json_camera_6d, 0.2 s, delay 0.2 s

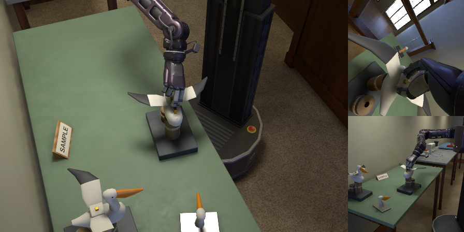R -7 -52 1208, -28 71 65, 24 70 -67, 29, tips 13 19 105, 20 60 105, 5 61 105, -8 35 47, -18 35 43. Base. Camera 1875, 0 -64 -76
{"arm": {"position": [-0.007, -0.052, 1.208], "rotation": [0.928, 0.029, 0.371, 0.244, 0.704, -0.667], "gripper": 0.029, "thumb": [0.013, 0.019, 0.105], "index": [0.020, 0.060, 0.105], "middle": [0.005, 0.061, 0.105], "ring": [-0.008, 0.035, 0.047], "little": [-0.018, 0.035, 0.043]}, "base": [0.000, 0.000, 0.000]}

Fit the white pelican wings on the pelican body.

{"arm": {"position": [-0.007, -0.052, 1.208], "rotation": [0.928, 0.029, 0.371, 0.244, 0.705, -0.666], "gripper": 0.035, "thumb": [0.013, 0.017, 0.105], "index": [0.020, 0.063, 0.105], "middle": [0.005, 0.063, 0.105], "ring": [-0.008, 0.035, 0.047], "little": [-0.018, 0.035, 0.043]}, "base": [0.000, 0.000, 0.000]}
